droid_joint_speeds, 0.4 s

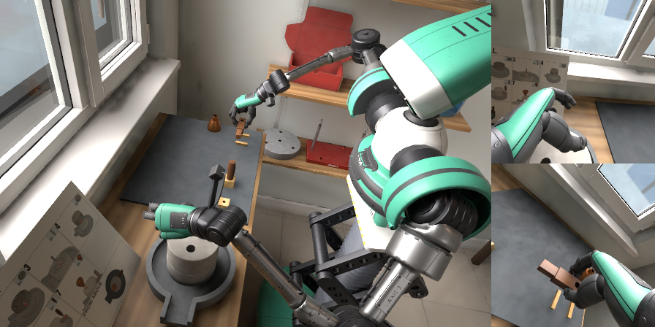R joints 34 102 -49 125 55 -41 52, 419 -397 134, 0 -4 -100, 100 -8 1, 20, tips 16 29 124, 23 64 125, 7 64 125, -10 42 56, -22 42 51. L joints 30 36 -17 109 51 -63 53, 565 140 216, 13 -70 -71, -98 -17 0, 65, tips 15 -6 124, 23 -87 126, 6 -87 125, -10 -40 66, -21 -39 59. Torso joints 289. Base. Camera 454 682 849, -6 -76 -64, -99 -5 14

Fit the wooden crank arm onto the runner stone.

[0.14, -0.77, 0.31, 0.20, -0.27, -1.00, 0.17, 0.94, 0.000, 0.000, 0.000, 0.000, 0.000, 0.000, 0.000, 0.000, 0.000, 0.000, 0.000, 0.000, 0.000, 0.000, 0.000, 0.00, 0.00, 0.00, 0.00, 0.00, 0.00, 0.00, 0.32, 0.000, 0.000, 0.000, 0.000, 0.000, 0.000, 0.000, 0.000, 0.000, 0.000, 0.000, 0.000, 0.000, 0.000, 0.000, 0.000, 0.000, 0.000, 0.000]
